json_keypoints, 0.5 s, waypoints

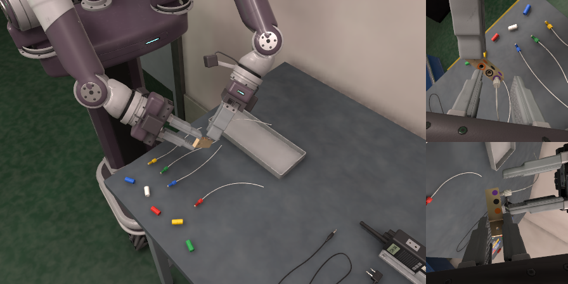R 516 -23 176, 57 64 -52, -11 69 72, 19. L 511 37 161, 13 -68 -72, -69 46 -56, 40. Camera 930 -256 720, -53 37 -76, 56 83 1
{"right": {"points": [447.5, -99.6, 238.4, 517.6, -36.6, 161.6, 513.5, -9.9, 189.5]}, "left": {"points": [495.8, 119.0, 246.7, 490.3, 50.6, 143.8, 532.1, 23.2, 177.3]}}

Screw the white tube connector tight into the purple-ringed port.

{"right": {"points": [448.6, -106.6, 218.2, 513.4, -35.4, 145.8, 512.6, -22.1, 160.9]}, "left": {"points": [485.9, 183.2, 321.4, 480.5, 114.8, 218.4, 522.2, 87.4, 252.0]}}
